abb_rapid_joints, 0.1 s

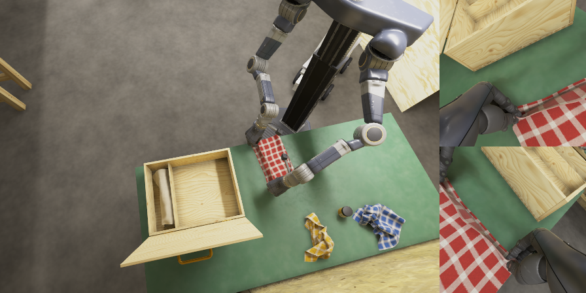R joints 1 36 -54 72 10 -78 62, 506 27 882, -20 14 -97, 96 -16 -23, 0, tips 16 48 121, 21 57 126, 3 54 124, -12 47 120, -28 52 109. L joints 35 67 -94 45 87 -48 -11, 619 241 882, -25 -1 -97, -90 36 23, 0, tips 13 -48 124, 22 -52 126, 4 -53 127, -12 -43 120, -28 -49 109. Torso joints 698. Base. Camera 1011 250 2060, -27 -27 -92, -70 71 0
T_ROB_R: MoveAbsJ [1.4,35.8,-54.1,71.9,10.1,-77.5,62.5], vmax, fine, tool0;
T_ROB_R: g_MoveTo 0.0;
T_ROB_R: Set_thumb [15.7,48.5,121.4];
T_ROB_R: Set_index [20.7,57.1,125.7];
T_ROB_R: Set_middle [3.1,54.0,124.1];
T_ROB_R: Set_ring [-11.8,46.8,120.0];
T_ROB_R: Set_little [-27.6,52.3,109.2];
T_ROB_L: MoveAbsJ [34.6,67.0,-94.2,45.0,86.8,-48.2,-11.2], vmax, fine, tool0;
T_ROB_L: g_MoveTo 0.0;
T_ROB_L: Set_thumb [12.7,-48.0,124.0];
T_ROB_L: Set_index [22.4,-52.3,126.3];
T_ROB_L: Set_middle [4.3,-53.0,126.9];
T_ROB_L: Set_ring [-11.7,-43.3,119.9];
T_ROB_L: Set_little [-27.8,-49.1,109.5];
Set_torso [698.0];
Set_base [0.0,0.0,0.0];

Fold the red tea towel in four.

T_ROB_R: MoveAbsJ [0.9,35.8,-56.2,73.3,10.1,-78.6,65.0], vmax, fine, tool0;
T_ROB_R: Set_thumb [18.9,73.3,107.2];
T_ROB_R: Set_index [19.7,37.7,117.3];
T_ROB_R: Set_middle [4.2,46.7,120.4];
T_ROB_R: Set_ring [-11.8,47.4,119.7];
T_ROB_L: MoveAbsJ [38.7,66.9,-95.4,49.5,85.3,-48.3,-9.5], vmax, fine, tool0;
T_ROB_L: Set_thumb [19.7,-82.5,105.2];
T_ROB_L: Set_index [18.3,-27.7,114.7];
T_ROB_L: Set_middle [5.0,-40.3,120.1];
T_ROB_L: Set_little [-27.5,-49.6,109.4];
Set_base [10.0,-5.5,-0.3];
